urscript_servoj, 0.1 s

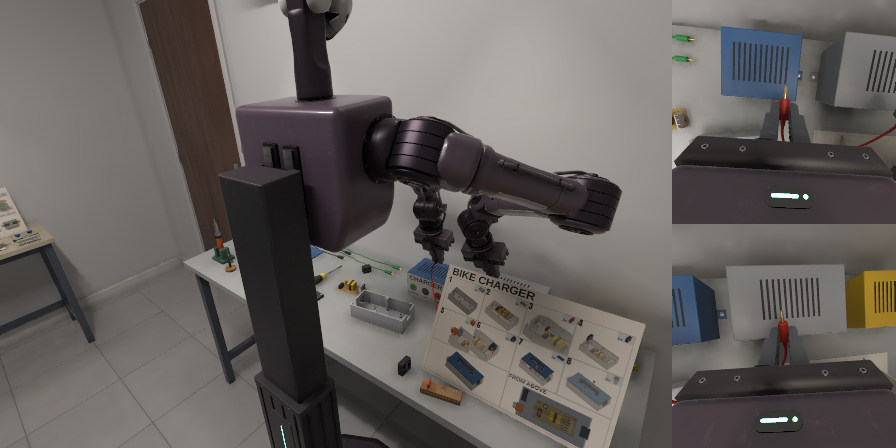R joints 57 50 -88 104 -58 -50 -51, 486 -220 971, 42 -16 -89, 0 -99 17, 12. L joints 80 1 -113 82 -62 -26 -9, 474 -50 973, 33 0 -95, 0 -100 0, 12. Torso joints 926. Base. Camera -470 -548 1586, 65 64 -41, 67 -73 -9
servoj([0.9999, 0.8649, -1.5333, 1.8159, -1.0062, -0.8790, -0.8949]) # right
rq_move(228) # right
servoj([1.3954, 0.0188, -1.9777, 1.4266, -1.0850, -0.4477, -0.1651]) # left
rq_move(228) # left
set_torso([0.926])
set_base([0.000, 0.000, 0.0000])

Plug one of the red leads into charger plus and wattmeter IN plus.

servoj([1.0131, 0.8631, -1.5495, 1.8163, -1.0065, -0.8722, -0.8866]) # right
rq_move(255) # right
rq_move(255) # left
set_base([0.000, 0.000, 0.0001])
